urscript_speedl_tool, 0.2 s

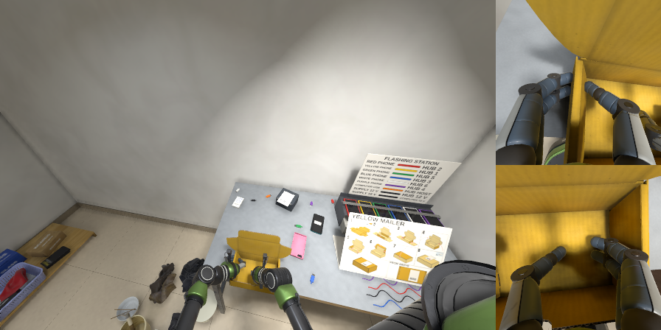R 80 932 367, 17 91 39, 98 -11 -17, 36, tips 0 -27 146, 12 26 146, -12 26 147. L -59 918 429, 19 70 68, 98 -10 -17, 14, tips 0 16 143, 12 -15 146, -12 -16 146. Base. Head -13 37. Camera 1776, 0 60 80, 100 0 0

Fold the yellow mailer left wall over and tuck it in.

speedl(in_tool([0.000, 0.000, 0.000, 0.00, 0.00, 0.00]), a=5) # right
rq_move(140) # right
set_thumb([0.000, 0.000, 0.000]) # right
set_index([0.000, 0.000, 0.000]) # right
set_middle([0.000, 0.000, 0.000]) # right
speedl(in_tool([-0.013, -0.005, 0.012, 0.10, 0.09, 0.11]), a=5) # left
rq_move(254) # left
set_thumb([0.000, -0.006, 0.000]) # left
set_index([0.000, 0.006, 0.000]) # left
set_middle([0.000, 0.006, -0.005]) # left
set_base([0.000, 0.000, 0.00])
set_head([0.00, 0.00])
